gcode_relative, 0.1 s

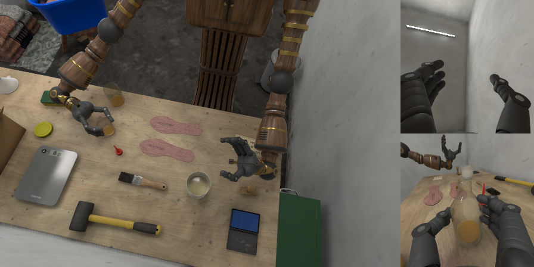R 566 -408 64, 34 93 -14, 94 -34 2, 48, tips 0 -34 144, 23 26 146, 0 31 146, -23 31 146. L 657 92 237, 15 -75 64, 98 3 -19, 88, tips 0 54 145, 23 -52 146, 0 -51 147, -23 -52 147. Camera 916 25 936, -42 -4 -91, -20 98 4

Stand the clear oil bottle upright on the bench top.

T1 G91 G1 X0.6 Y-1.2 Z-0.1 A0.0 B0.0 C-0.1 S32.7
T2 G91 G1 X1.9 Y-0.8 Z-0.3 A0.0 B0.0 C-0.1 S88.0
